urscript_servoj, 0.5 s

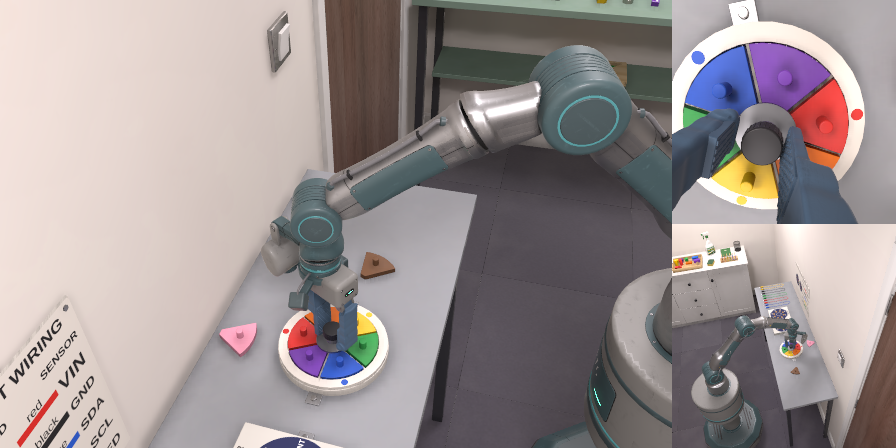R joints -9 39 84 0 57 134, 651 101 45, 0 0 -100, 82 -57 0, 39. Torso joints 51. Camera 466 822 910, 16 -74 -65, -98 -18 -4
servoj([-0.1614, 0.6868, 1.4580, -0.0003, 0.9888, 2.3335])
rq_move(144)
set_torso([0.051])

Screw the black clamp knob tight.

servoj([-0.1927, 0.6917, 1.4478, 0.0009, 0.9908, 1.1388])
